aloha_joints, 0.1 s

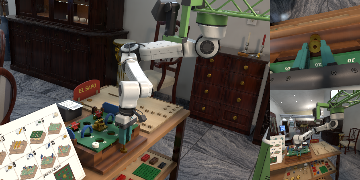R joints -17 78 -108 119 71 -80 139, 485 425 80, 0 0 -100, 0 100 0, 29. Torso joints 479. Base. Camera -113 1368 720, 48 -80 -35, -84 -54 8
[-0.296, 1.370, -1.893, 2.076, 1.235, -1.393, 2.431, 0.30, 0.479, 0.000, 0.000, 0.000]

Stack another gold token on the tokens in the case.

[-0.297, 1.366, -1.896, 2.072, 1.230, -1.391, 2.429, 0.17, 0.479, 0.000, 0.000, 0.000]
